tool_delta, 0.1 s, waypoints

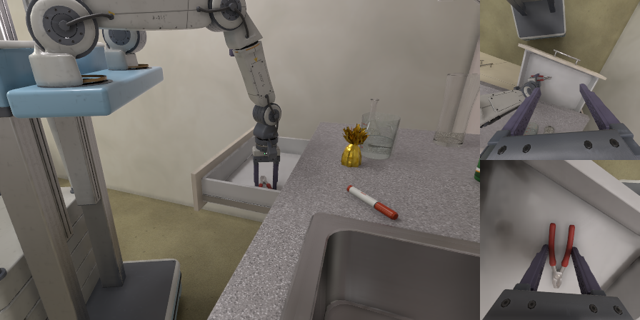R 75 429 808, 0 100 0, -100 0 -2, 46. L -24 22 966, 0 100 0, -7 0 100, 80. Camera 1128, -1 38 93, 100 2 0

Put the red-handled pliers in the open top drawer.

R501500501500500500518 L500500500
